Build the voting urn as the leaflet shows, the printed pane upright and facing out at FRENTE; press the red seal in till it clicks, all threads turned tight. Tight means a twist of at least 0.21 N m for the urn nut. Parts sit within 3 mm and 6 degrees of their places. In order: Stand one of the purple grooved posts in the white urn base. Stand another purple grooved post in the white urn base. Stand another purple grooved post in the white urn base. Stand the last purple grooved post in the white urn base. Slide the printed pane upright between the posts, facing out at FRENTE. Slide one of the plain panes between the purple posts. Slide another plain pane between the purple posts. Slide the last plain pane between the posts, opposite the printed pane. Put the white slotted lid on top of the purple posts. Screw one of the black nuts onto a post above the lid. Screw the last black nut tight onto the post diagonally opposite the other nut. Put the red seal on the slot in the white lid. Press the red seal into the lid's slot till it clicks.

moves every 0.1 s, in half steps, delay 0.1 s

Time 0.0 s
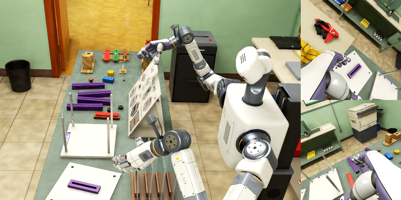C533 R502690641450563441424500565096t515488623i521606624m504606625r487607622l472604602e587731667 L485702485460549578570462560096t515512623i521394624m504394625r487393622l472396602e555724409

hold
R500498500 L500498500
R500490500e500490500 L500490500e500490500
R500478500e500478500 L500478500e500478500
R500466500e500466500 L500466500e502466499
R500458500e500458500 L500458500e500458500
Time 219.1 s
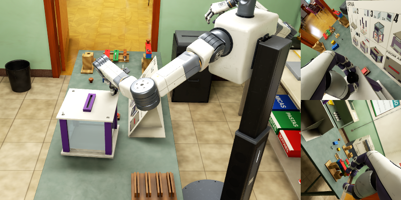C533 R596676747475590536405485472022t515528624i524565625m506566625r490541566l479539559e695674712 L462722613500600500480500402021t516470623i524434625m505434624r490457556l478458550e499670525

L504498502500610500500t502477491i498512496m501509496
L506498501499604498500t502478492m501508497
L506498501497586499500e471504575
L506498501497564499500t502478492i498510497
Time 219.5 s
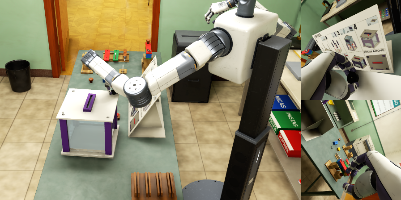C533 R595676747475590536405485472022t515528624i524565625m506566625r490541566l479539559e695674712 L461722614500600501415501447021t516470623i524435625m506434624r490457555l478458550e492677543

L506498501498540501500e486490529
hold
hold
L504498499
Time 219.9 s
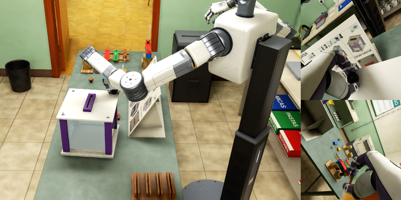C533 R595676747475590536405485472022t515528624i524565625m506566625r490541566l479539559e695674712 L462722614500600501403500475021t518471623i523435625m506435624r490457555l478458550e488676550

hold
Lt500483495i499507498m500505498
Lt500495499i500502500m500502500
Lt500501500i500499500m500499500
Lt500503500i500496500m500496500
Lt500505500i500494500m500494500r500500501
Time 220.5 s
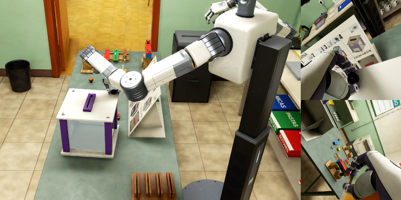C533 R596676747475590536405485472022t515528624i524565625m506566625r490541566l479539559e695674712 L462722614500600501403500476024t517473624i523434625m506434624r490457555l478458550e488676550

Lt499507500i500493501m500493501r500501502l500501501
Lt498507500i500496500r500501505l501502505
Lt498504500r500502507l501503505
Lt499501500r500502506l501501506
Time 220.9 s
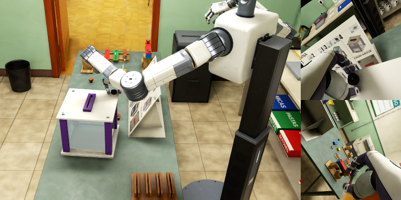C533 R596676747475590536405485472022t515528624i524565625m506566625r490541566l479539559e695674711 L462722614500600500403500476037t517480624i523427625m506427625r490458558l478459552e488676550

Li501499500r500500503
L500500500500496500500r500500502l500500503
L500500500500482500500t499499500r500500502
L500500500500462500500r500501503l500500502
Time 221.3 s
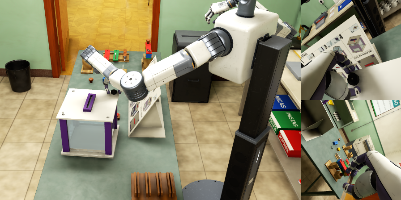C533 R596676747475590536405485472022t515528624i524565625m506566625r490541566l479539559e695674711 L462722614500600500403500474039t516481624i524426625m506427625r490459564l479461558e488676550

L501500497500436500500r500501501
L501500497500416500500r500501501
L501500497500402500500
L500500500500396500500e535458405
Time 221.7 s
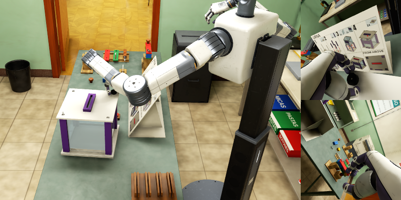C533 R596676747475590535405485472022t515528624i524565625m506566625r490541566l479539559e695675711 L462722614500600500424500435039t515480624i524426625m506427625r490460566l478461560e492675541

L500498500500398500500
L500500500501406502500
L501500502501428502500
L501500502503450501500
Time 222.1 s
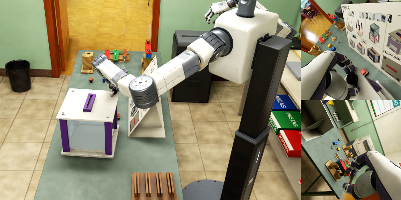C533 R596676747475590536405485472022t515528624i524565625m506566625r490541566l479539559e695675711 L462722613500600499479499402039t515480624i524426625m506427625r490460566l478461560e498667525

L499500503502474499500
L498500501
hold
hold
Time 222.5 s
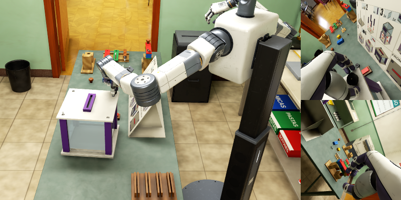C533 R596676747475590536405485472022t515528624i524565625m506566625r490541566l479539559e695675712 L462722614500600500495500400039t515480624i524426625m506427625r490460566l478461560e499662521

Lm500501500
Lt500496500i500509500m500505500
hold
Li500504500m500505500
Lt500497500i500503500m500505500
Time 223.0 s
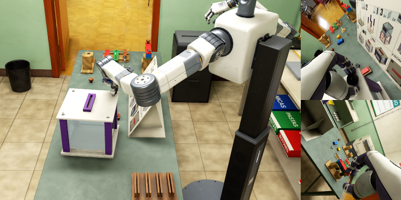C533 R596676747475590536405485472022t515528624i524565625m506566625r490541566l479539559e695674712 L462722614500600500495500400031t515477624i524433625m506430625r490460566l478461560e499662521

Lt500497500
hold
Lt501500500i499500500
Lt502483496i498507498m500508497r500499498l501500498
Lt502475492i498512496m499512495r500500497
Lt501481494i499509497m499509496l501500497
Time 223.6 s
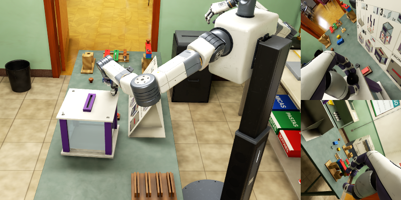C533 R596676747475590536405485472022t515528624i524565625m506566625r490541566l479539559e695674712 L462722614500600500495500400023t515474624i523436625m506435625r490460565l479461559e499662521

Lt502479493i499509497m499510496r500500497
Lt502477493i499510497m500511496r500500497l500500498
Lt502476492i498511496m500511495r500500497l500500498
Lt502478493i498510497m500510496r500500497l500500498
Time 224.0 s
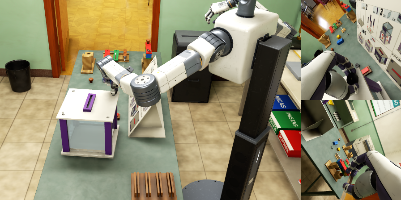C533 R596676747475590536405485472022t515528624i524565625m506566625r490541566l479539559e695674712 L462722614500600500495500400022t515473624i524437625m506436625r490460561l479460556e499662521

L500500500500512500500t502480493i499509497m500509496r500500497l500499498
L500500500500528500500t501482495i499508498m500508497l500499498
L500500500500554500500t501483495i499508498r500499498l500499498
L500500500500580500500t501484495i499507498m500507497l500499498
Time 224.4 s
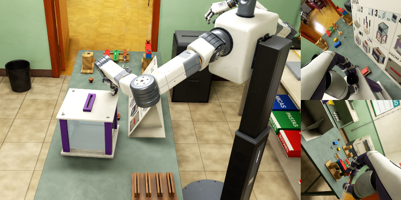C533 R596676747475590536405485472022t515528624i524565625m506566625r490541566l479539559e695674712 L462722614500600500487500401022t515473624i524436625m506436625r490460559l479460554e499664522

L500500500500600500500t500485496r500499498
L500500500500610500500r499499499
L501500502500612500500t500482495i499509497m500509497l500499499
L503500501500606500500t501479493i499510497m499510496r499498499
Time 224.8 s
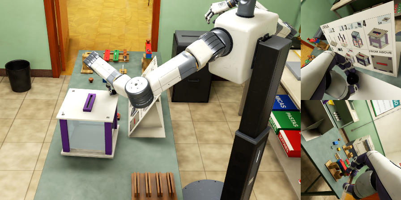C533 R596676747475590536405485472022t515528624i524565625m506566625r490541566l479539559e695674712 L462722614500600500427500432022t516473624i524436625m506436625r490459557l478459552e494674536

L502500499500588500500t501476492i498511496e470498573
L502498499498566501500t500474491i498513496m500511495e471480550
L502498499498540501500m500510496e481476525
Lt497475492
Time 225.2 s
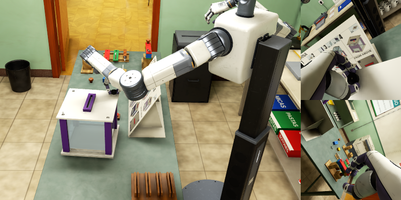C533 R596676747475590536405485472022t515528624i524565625m506566625r490541566l479539559e695674712 L462722614500600500402500479021t518473624i523436625m506438624r490457556l478458551e488675550

hold
Lt496478493i499511497m500508497
Lt495482495i499509498m501506498
L500500500500502500500t496489497i499506499m501504499
Lt499497499i500502499m500502499
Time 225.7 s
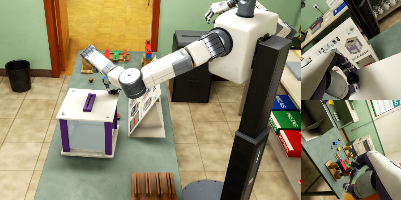C533 R596676747475590536405485472022t515528624i524565625m506566625r490541566l479539559e695674712 L462722614500600500401500483021t517473624i524436625m506437625r490457556l478458551e487673551

Lt501501500i500499500m499499500
Lt501503500i500497500m499497500
Lt500504500i500495500m500494500
Lt499507500i500491500m501489500r500501502l500500503
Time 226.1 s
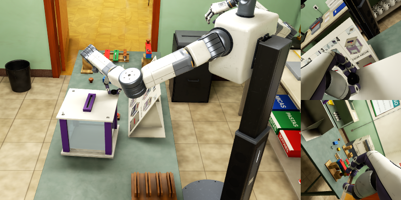C533 R596676747475590536405485472022t515528624i524565625m506566625r490541566l479539559e695674712 L462722614500600500401500484025t518475624i524434625m505436625r490457556l478458551e487673551

Lt498505500i500493500m501492500r500502506l501502505
Lt498502500i500496500r500501505l501503506
Lr501503504l500502503
Lr500502503l500500502
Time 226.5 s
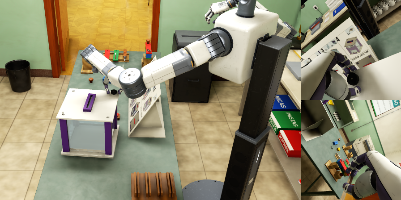C533 R596676747475590536405485472022t515528624i524565625m506566625r490541566l479539559e695674712 L462722614500600500401500484040t516481624i524426625m506426625r490459561l478460555e487673551

Lr500501503l500500502
Lr500500502
L500500500500496500500r500500502
L500500500500482500500r500499502l501500501
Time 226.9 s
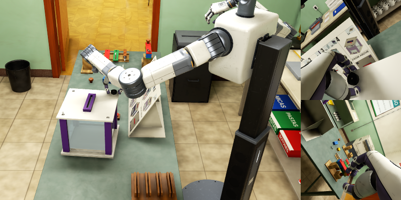C533 R596676747475590536405485472022t515528624i524565625m506566625r490541566l479539559e695674712 L462722614500600500401500484039t516480624i524426625m506426625r490461564l478460558e487673551

L502500499500464500500
L502500499500440500500
L502500499500420500500l500501501
L499500498500406500500e528474416
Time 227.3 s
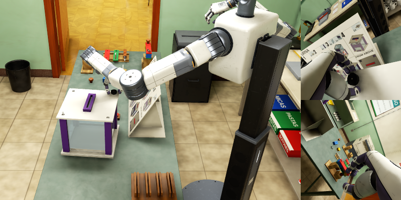C533 R596676747475590535405485472022t515528624i524565625m506566625r490541566l479539559e695674712 L462722614500600500405500469039t516480624i524426625m506426625r490460566l479460559e488673546

L499500498500398500500
L500500500500402500500
L501500502503414501500
L501500502503432501500
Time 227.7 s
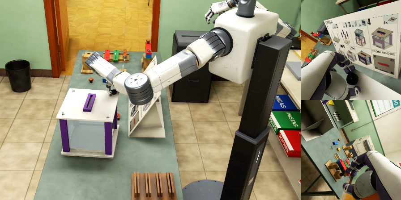C533 R596676747475590536405485472022t515528624i524565625m506566625r490541566l479539559e695674711 L462722613500600499447499415039t515480624i524426625m506426625r490460566l478461560e494667531

L500500500501454502500
L500500500500476500500
hold
hold
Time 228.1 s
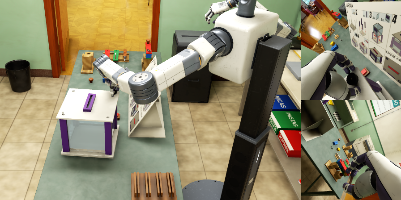C533 R596676747475590536405485472022t515528624i524565625m506566625r490541566l479539559e695674711 L462722614500600500480500402039t515480624i524426625m506426625r490460566l478461560e497661523

Lt500499500i500501500m500501500
Lt500495500i500505500m500505500
hold
Li500505500m500505500
